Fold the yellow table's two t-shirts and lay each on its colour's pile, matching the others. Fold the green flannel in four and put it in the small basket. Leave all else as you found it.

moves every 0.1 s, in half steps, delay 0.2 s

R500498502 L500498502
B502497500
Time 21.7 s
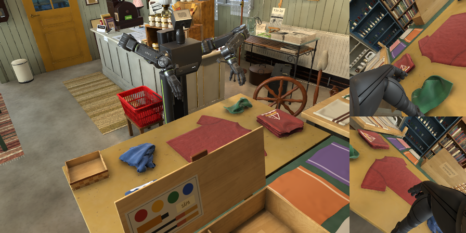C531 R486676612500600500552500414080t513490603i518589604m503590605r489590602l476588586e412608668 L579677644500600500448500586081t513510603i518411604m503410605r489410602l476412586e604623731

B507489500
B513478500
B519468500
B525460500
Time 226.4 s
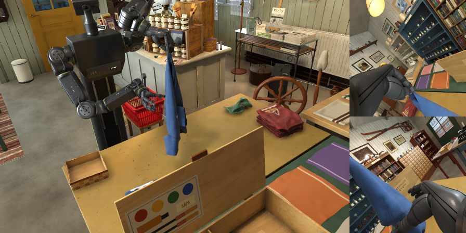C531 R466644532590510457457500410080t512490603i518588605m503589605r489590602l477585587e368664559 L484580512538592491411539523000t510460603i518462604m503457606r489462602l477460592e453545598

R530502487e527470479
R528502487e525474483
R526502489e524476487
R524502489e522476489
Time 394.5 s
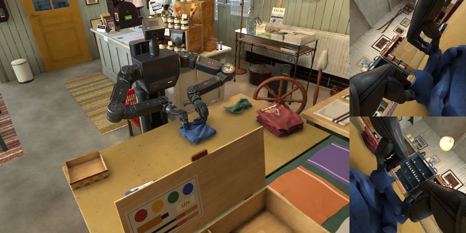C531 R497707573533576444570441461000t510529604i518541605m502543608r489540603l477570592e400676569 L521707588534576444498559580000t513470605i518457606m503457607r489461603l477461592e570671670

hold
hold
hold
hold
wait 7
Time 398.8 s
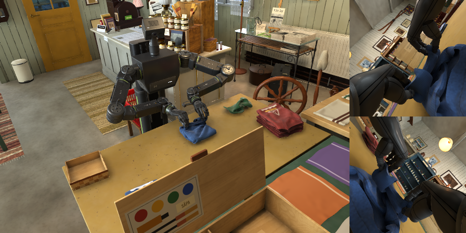C531 R497708574534575444570440461007t512530603i518548605m503552607r488554604l476568592e399678570 L521708588534575444498560580007t513468603i518451606m504448606r488449603l474447594e570672670

Rt500498500i500502500m500502500 Li500498500l501497499
Lt500499500
hold
hold
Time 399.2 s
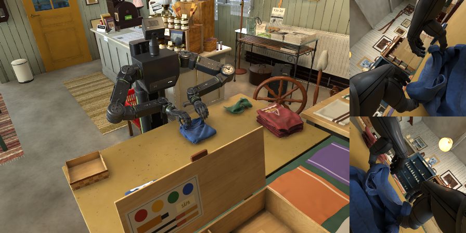C531 R497708574534575444570440461041t513512604i517566605m503566605r489565602l476568591e399678570 L521708588534575444498560580041t512488604i518434605m503434605r489435602l477434592e570672670

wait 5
R498498500504500504500 L498498502506500502500
R498498500510500506500 L498498502512500506500
R498496502516500511500 L498496504516500509500
R498496506518500511500 L498496504516500511500
R496496508518500511500 L496496506518500511500
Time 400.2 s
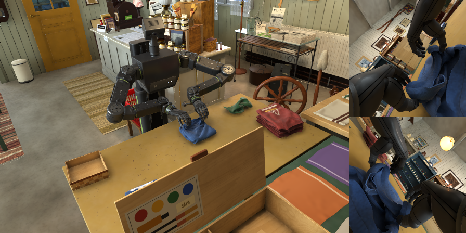C531 R497708574533577445571441460040t513513604i518566605m503566605r489566602l476568591e399677570 L521708588533577445498559581040t512487604i518435605m503434605r490434602l477433592e570672670

R496496508518500511500 L496496508518500511500
R494496510520500513500 L494496510520500513500
R494496512520500513500 L494496512520500513500e504474496
R492498514522500513500 L492496514522500513500e502476494
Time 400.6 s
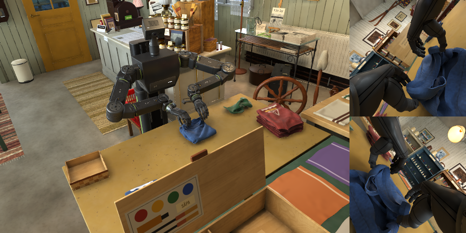C531 R496708575527585455574452454040t513513604i518566605m503566605r489566602l476568591e400675569 L521708589527585455494548587040t512487604i518435605m503434605r490434602l477433592e571669670

R491498516522500513500 L489498516522500513500e502476494
R487498522524500515500 L485498522524500515500e502484498
R483500529524500515500e504478494 L481500529524500515500e502486498
R479502535526500515500e504470492 L479502535526500515500e502484500
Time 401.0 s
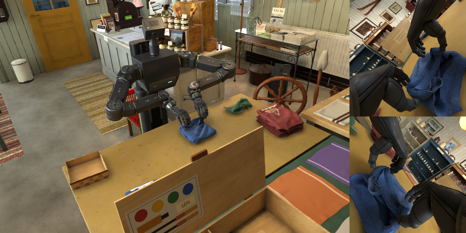C531 R494708577520592466578464448040t513513604i518566605m503566605r489566602l476568591e400672568 L519708592520592466491536593040t512487604i518435605m503434605r490434602l477433592e572665670

R477502535526500515500e504462490 L479502535526500515500e502472498
R483498525524500515500e506460490 L483498527524500515500e500468496
R489488516520500513500e506456492 L489488516520500513500e504458494
R498464506514500508500e508436490 L496464504514500508500e500438494
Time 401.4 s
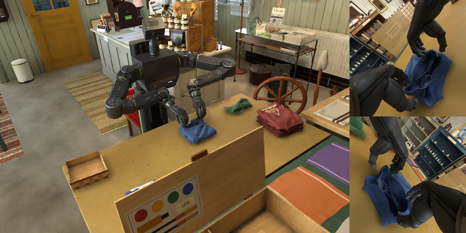C531 R491708583512597481580479444040t513513604i518566605m503566605r489566602l476568591e401667567 L516708598512597481488520597040t512487604i518435605m503434605r490434602l477433592e572662669

R502442496508500506500e508418492 L502442496508500504500e498420494
R506440488504500504500e506418494 L506440488506500502500e496418494
R511450482504500502500e504432498 L513452482504500502500e496440500
R517466473e502456500 L519466471
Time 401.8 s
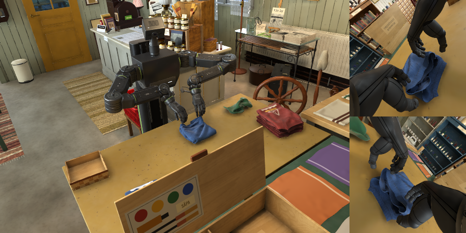C531 R490703585506599491581490442040t513513604i518566605m503566605r489566602l476568591e402656565 L515703599506599490487510599040t512487604i518435605m503434605r490434602l477433592e572652668

R525476461504500502500e506470500 L525474461502500502500
R530482451 L530480451502500502500
R534484445502500502500 L532484447502500502500
R534486443502500500500 L534488443502500502500
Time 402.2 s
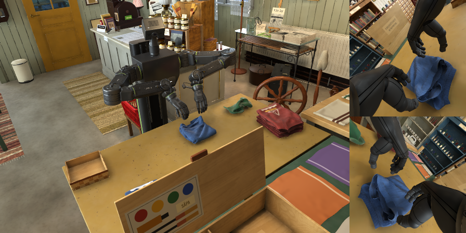C531 R493696580504600493581492442040t513513604i518566605m503566605r489566602l476568591e403647565 L518696595505600493487508599040t512487604i518435605m503434605r490434602l477433592e572643668

R536490443502500500500 L536490443
R534492445502500500500 L534492445502500500500
R532494449 L532494449
R528496455502500500500 L528498455502500502500
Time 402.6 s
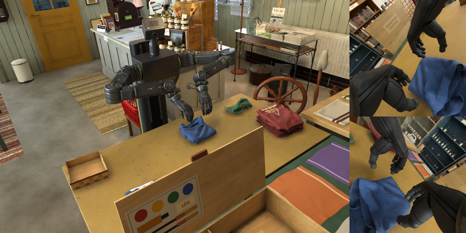C531 R498694571503600495581494442040t513513604i518566605m503566605r489566602l476568591e405646565 L523694586503600494487506599040t512487604i518435605m503434605r490434602l477433592e571642666

R523500459502500502500 L525500461502500502500
R521504463502500502500 L523504465502500502500
R521510467502500502500 L521508467502500502500
R519514469502500502500 L519512467502500502500
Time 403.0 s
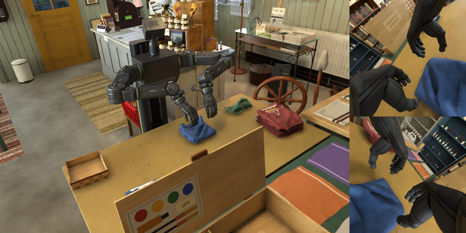C531 R504693562502600496581496442040t513513604i518566605m503566605r489566602l476568591e409646565 L528694576502600496487504599040t512487604i518435605m503434605r490434602l477433592e569643662

R519516469504500502500 L519516469504498502500
R519516471 L519518471
R517518473 L517518473502500502500
R511512482502500500500 L511512482
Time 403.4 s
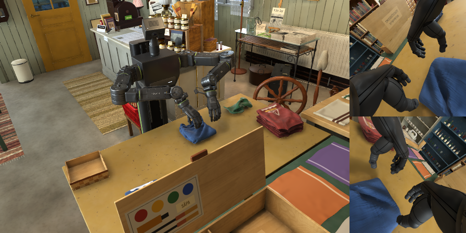C531 R508696555500600499582499442040t513513604i518566605m503566605r489566602l476568591e413647565 L533696569501600499487501599040t512487604i518435605m503434605r490434602l477433592e567645659

L504506492500500500500
L500500500
hold
hold
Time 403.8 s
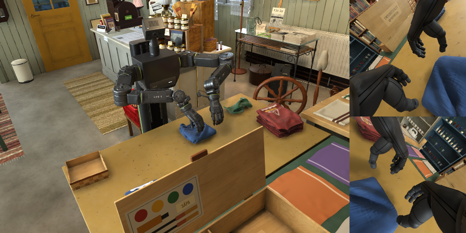C531 R510698550500600501582501442040t513513604i518566605m503566605r489566602l476568591e415649565 L535699565500600500487500599040t512487604i518435605m503434605r490434602l477433592e566646656

R500504500t500498500i500502500m500502500r500503500l500502500 L496504502t500503500i500497500m500497500r500497500l500497500
R500510500t500493500i500507500m500507500r500507500l501505501 L494510502t500508500i500492500m500493500r500493500l500492500
R500516500t500493500r500507500 L492516502502498500500i500493500l500493500
R500518500500500502500 L490518500r500496500
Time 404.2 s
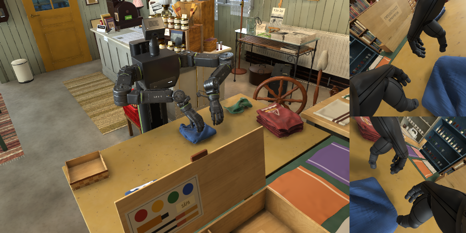C531 R510699550500600500582500442041t513513604i518566605m503566605r489567602l476568591e415649565 L535699565500600500487500599041t512487604i518434605m503434605r490433602l477432592e566646656

R500520498l500502499 L490518500502498500500
R500520498500498502500 L490520500
R500522498 L490522502502498500500
R500524500502498502500l500501500 L490524502
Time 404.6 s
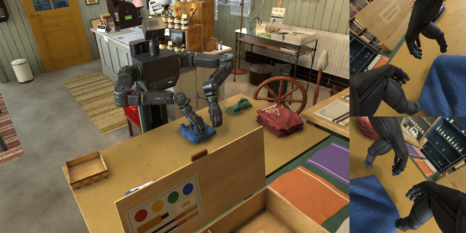C531 R511702550499600501582501442053t513506604i518572605m503572605r489573602l477573592e416651565 L534702565500600501486499599054t512494604i518427605m503428605r490427602l477425592e565648655

R498526500 L492526502502498500500
R498528500 L494528502502498500500
R500528500 L496528502502498500500
R500528500500498502500 L498528502
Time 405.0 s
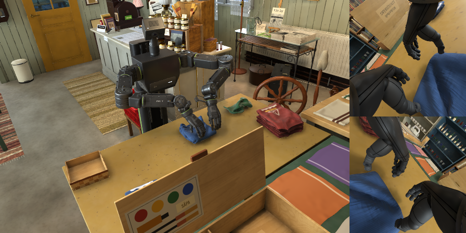C531 R511706550498600502582503443054t513506604i518572605m503573605r489573602l477576591e417653565 L532706565500600502485498599055t512494604i518427605m503428605r490427602l477425592e565650653

R500528502 L498526502
R498526502502500502500 L498526502502500500500e494510492
R498524502 L498526502e494508492
R498524502 L498524502502500500500
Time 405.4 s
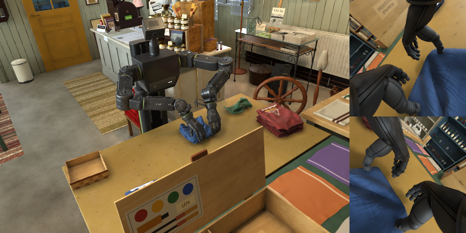C531 R511712549497600502583504444054t513506604i518572605m503573605r489573602l477575592e418656565 L532712565500600503484497599055t512494604i518427605m503428605r490427602l477425592e564653652

R500522502 L498522502
R500520502 L500520502
R500518504500500502500 L500518502
R498518504 L500518502
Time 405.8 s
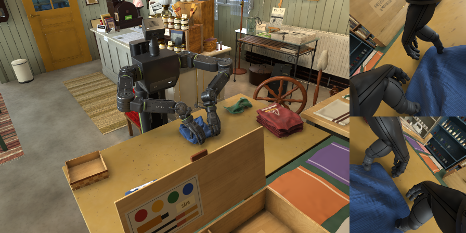C531 R511716549496600503582504444054t513506604i518572605m503573605r489573602l477575592e418658565 L531716565500600504484495599055t512494604i518427605m503428605r490427602l477425592e563654652

hold
L500508502502500500500
Lt501499501
L500506502500500500500
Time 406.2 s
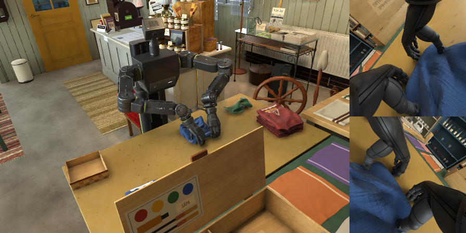C531 R511719550496600503582505444054t512506604i518572605m503573605r489573602l477575592e419659565 L531719565499600505484495599055t512495604i518427605m503428605r490427602l477425592e563656651

hold
hold
R496506502t501503500i500497500m500497500r500498500l500498500 L500506506t501498500i500503500m500503501r500503500l500503500
R494506504t501506500i500495500m500495500r500495500l500495500 L500506508t501497500i500505500m500505501r500505500l500505500
R492506504m500495500 L500506510t501496500m500505500r500505500l500505500
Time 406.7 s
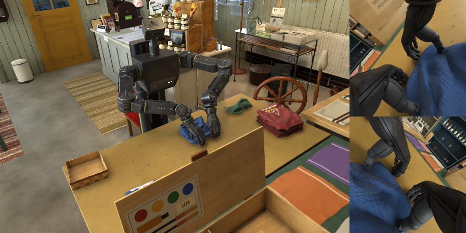C531 R511719550495600503582506444054t512506604i518572605m503573605r489573602l477575592e419660565 L531719565499600506484494599054t512494605i518427605m503428605r490427602l477425592e563656651

R492504504t501506501i500495500m500495500r500495500l500496500e492498500 L498506510t501496500i500505500m500505500r500505500l500504500
R492506504i500495500m500495500r500495500l500495500e492498500 L498506510t500496500i500505500m500505500r500505500l500505500
R494506506t500504500i500495500m500495500r500495500l500495500e494498500 Lt501496500i500505500m500505500r500505500l500505500
R494506506t500504500i500495500m500495500r500494500l500496500 L500506508t501496500i500505500m500505500r500505500l500504500
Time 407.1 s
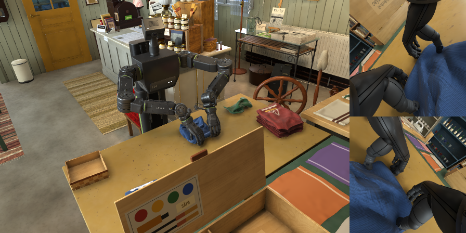C531 R510719550495600503582506444044t512510604i518567605m503567605r489568602l477570592e418659565 L531719566499600506484494599045t512490604i518433605m503433605r490433602l477431592e563656652

R492506506t500504500i500495500m500495500r500495500l500495500 L500506510t501496500i500505500m500505500r500505500l500505500
R492506504t501504500i500495500m500494500r500494500l500495500 L500506510t501496500i500505500m500505500r500505500l500505500
R492506504t501504500i500494500m500494500r500494500l500495500 L500506510t501496501i500506500m500505500r500505500l500505500
R492506504t501504501i500494500m500494500r500494500l500495500 L500506510t501497501i500506500m500505500r500505500l500505500
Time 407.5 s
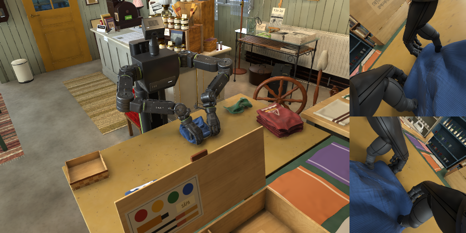C531 R509719551495600503582506444033t512515604i518561605m503560605r489561602l477563592e417658565 L531719568499600506484494599034t512485604i518439605m503440605r490439602l477437592e564655652

R492506504i500494500m500494500r500494500l500495500 L498506510t501497501i500506500m500505500r500505500l500505500
R492506506t500504501i500494500m500494500r500494500l500495500 L498508510t500496500i500506500m500506500r500505500l500505500
R492508506t500505500i500493500m500494500r500494500l500495500 L498508508t500496500i500507500m500506500r500505500l500505500
R492508506t500505500i500493500m500494500r500494500l500495500 L500508508t501496500i500508499m500506499r500505500l500505500
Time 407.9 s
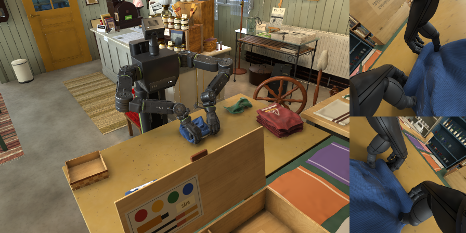C531 R508718552495600503582505444021t512520605i518554606m503553606r489554603l477557592e416658565 L531718569499600505484495599023t512480604i518445606m503446606r490445602l477444592e565655653

R492508504t501506500i499492499m500494499r500494500l500494500 L500508510t501496500i500509499m500506499r500505500l500505500
R492508504i499490498m500493499r500494499l500494500 L500508510t501496500i500509499m500506499r500505500l500505500
R492508506t500502500i499493499m500493499r500494499l500494500 L500508510t501496501i500509499m500506500r500505500l500506500
R490508506t500501500i500495499m500492499r500494500l501494500 L500508510t501496500i499504498m500506499r500505500l500506500
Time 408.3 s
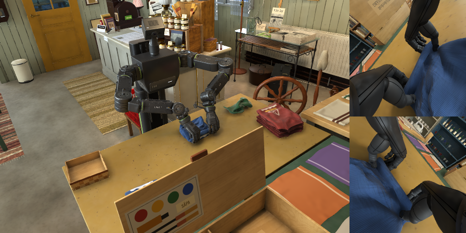C531 R507718553496600503582505444011t512525605i518550607m503548606r489546603l476550592e415658565 L530718570499600505484495599013t512476604i518450606m503451606r490452602l477450592e565655654

R490508506t500504499i500493498m501496498l501494500 L500508512t501494500i499503498m500507499r500506500l500506500
Rt502520494i499485495m501493496 Lt500499499m500508498r500506500l500505500
Rt504535484i497478490m501489493 Lt502484495i499514496m501507497r500505499
Rt506543475i496473486m501485492 Lt503470486i498523491m501511493
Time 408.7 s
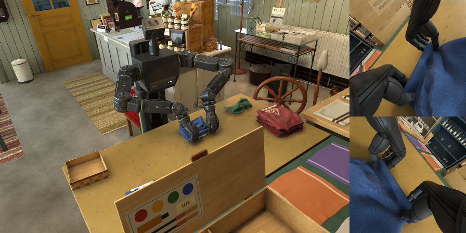C531 R506718553496600503582505444008t513524605i518547607m503544607r489540603l477543592e414658565 L530718571499600505484495599009t512474605i518451607m503454607r489457603l476457592e566655655

R496508500 Lt506460476i497528486m502513491
Li497527486m502513492
Rt506541475m501484491 Lt506462477
Lt506462477m503514492
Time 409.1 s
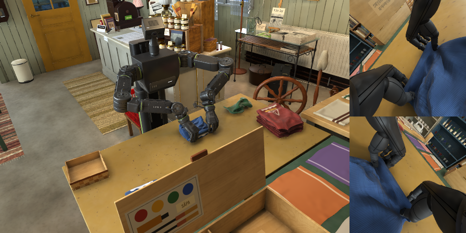C531 R505718554496600503582505444004t513528605i519545606m502544607r489539603l477540592e414659565 L530718572499600505484495599004t513472604i518454606m501456606r489460603l477460592e566655655

Rt506541475i496473485 Li497528486
Lm501515492
Lt506461476i497528485
hold
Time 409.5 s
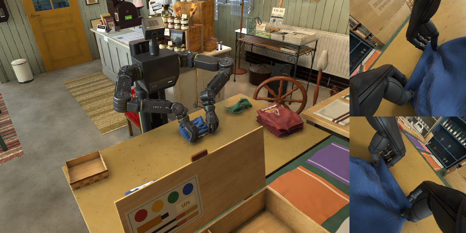C531 R505718554496600503582505444004t513528604i519545606m504545607r489539603l477540592e414659565 L530718572499600505484495599003t513470604i518454607m503455606r489460603l477460592e566655655

hold
R496500500 L502502506
R496494502 L500494506
R494484504 L500486508
R494476504 L498478508m501516491
R494470506 L498470510
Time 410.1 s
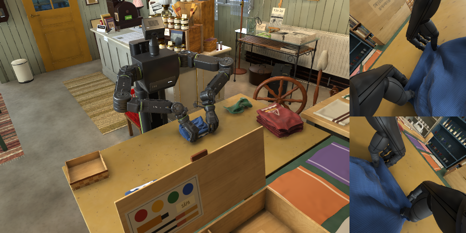C531 R505718554496600503582505444004t513528604i519545606m504545607r489539603l477540592e413658565 L530718572499600505484495599003t513470604i518454607m504455607r489460603l477460592e566655656

R494466506 L498466510
R494464506 L498464510
R492464506 L498464508i497528485
R492466504e496492500 L498466508e502478504
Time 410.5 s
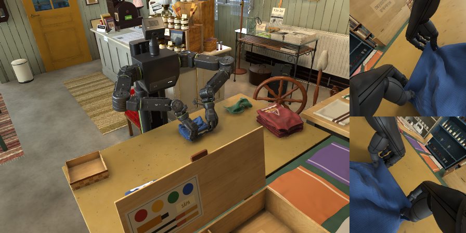C531 R505714555496600503582505444004t513528604i519545606m504545607r489539603l477540592e412656565 L529714573499600505484495599003t513470604i518454607m502455607r489460603l477460592e567653657

R494468504e496478498 L500468508
R494472504 L500472508
R496474504 L500476508e502488504
R496480502 L500480506e498486498
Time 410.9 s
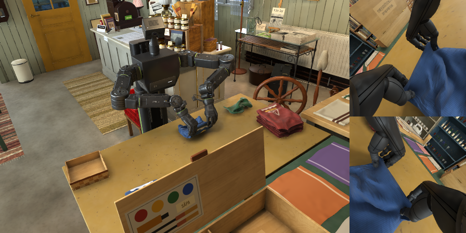C531 R504708556496600503582505444004t513528604i519545606m504545607r489539603l477540592e411654565 L529708574499600505484495599003t513470604i518454607m502455606r489460603l477460592e567650657

hold
hold
hold
hold
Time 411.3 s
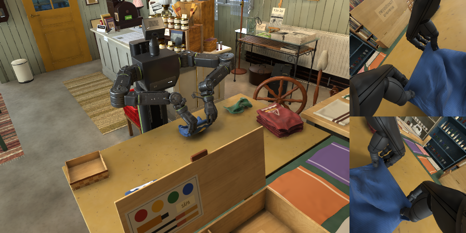C531 R504705556496600503582505444004t513528604i519545606m504545607r489539603l477540592e411651565 L529704574499600505484495599003t513470604i518454607m502455606r489460603l477460592e567648658

hold
R492484510498500498500 L498486510496500498500
R485470520494500496500 L493472518494500498500
R481460525492502494500 L489460522492502496500
R481456525492502494500 L489456520492502496500
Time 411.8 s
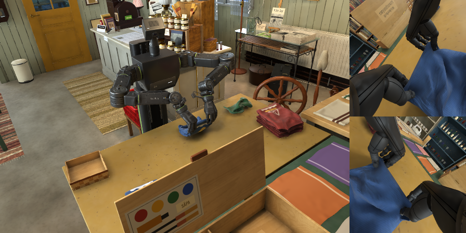C531 R503703557496600502582504444004t513528604i519545606m504545607r489539603l477540592e410651565 L528703575500600504484496599003t513470604i518454607m502455606r489460603l477460592e567648658

R483454523492502494500 L491454518490502496500
R485454520492502494500 L494454514490502496500
R487452516492502494500 L496450512490500496500
R490448514490502492500 L496448510488502494500
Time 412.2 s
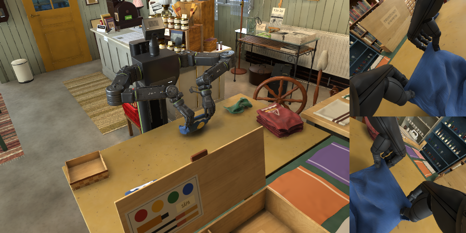C531 R501696561500600497582498443004t513528604i519545606m504545607r489539603l477540592e407648565 L526696578502600498485502599003t513470604i518454607m502455607r489460603l477460592e569645661

R492444508488502492500 L496444506488502494500e500474508
R496442502486500492500 L498442502486500492500e500472508
R500436494486500492500 L502438496486500492500e498472506
R504432488484500489500 L506432488484500491500e498474506
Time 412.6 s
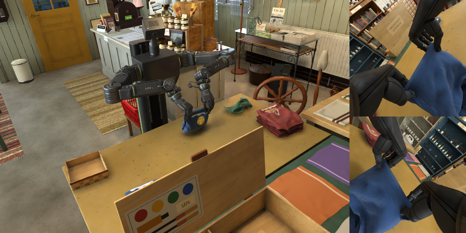C531 R500687563505599491581491442004t513529604i519545607m504545607r489539603l477540592e404645565 L526687579505599491487509599003t513470604i518454607m502455607r489460603l477460592e570641663

R507428480484500489500 L511428480482500489500e496474502
R509428472482500489500 L513428474482500489500e494472500
R511430466482500489500 L515432468482500489500e492480494
R513438462480500489500 L517438467482500489500e492486492
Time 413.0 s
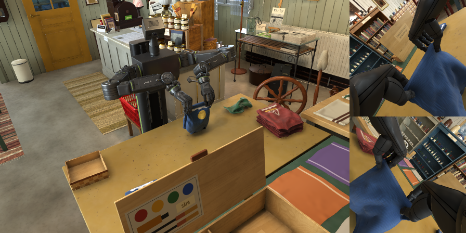C531 R501675560511598482580481443004t513529604i519546607m504545607r489539603l477540592e403641566 L527675575511598482488519597003t513470604i518454607m502455607r489460603l477460592e569636664

R515448460482500489500 L519446463482500489500e492488490
R517458461482500489500 L519456463482500489500
R519464459484500489500 L521464461484498489500
R520468455486500492500 L523468457484498491500
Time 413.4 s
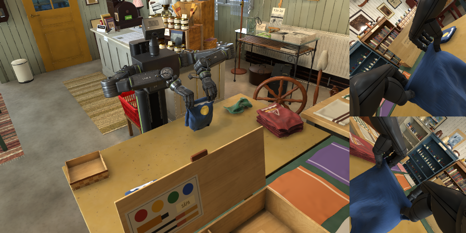C531 R504665553517595472579470446004t513529604i519546607m504546607r489539603l477540592e403637566 L530665569516595472489530595003t513470604i518454607m502455607r489460603l477460592e568633663

R522470451486500492500 L526472453486500492500
R522472449486500492500 L528474451486500492500
R524476449488500492500 L528476451488500492500
R526478447488500492500e520496501 L528478449488500494500
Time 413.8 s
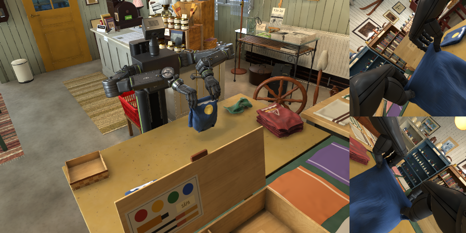C531 R508660545521592465577463449004t513529604i519546607m504546608r489540603l477540592e405637566 L533660561521591465490537592003t513470604i518454607m502455607r489460603l477460592e566632660

R526480447488500492500e524498501 L530480449488500494500e485500475
R526480447488502494500 L530482449488500494500
R526484447488502494500 L530484449488498494500
R526486447490500494500 L530486449488498494500
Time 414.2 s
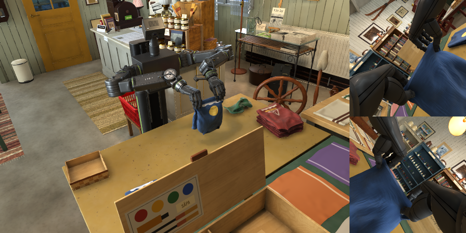C531 R512657536525588459576456451004t513530604i519546607m504546608r489540603l477540592e408637566 L538657551524588460492543590003t513470604i518454607m502455607r489460603l477460592e564633656

R526490447490500494500 L530488451488500494500
R524490449490500494500m501482490 L528490451490500494500
R524492451490500494500 L528492453490500494500
R524492451490500494500 L528492455490500494500
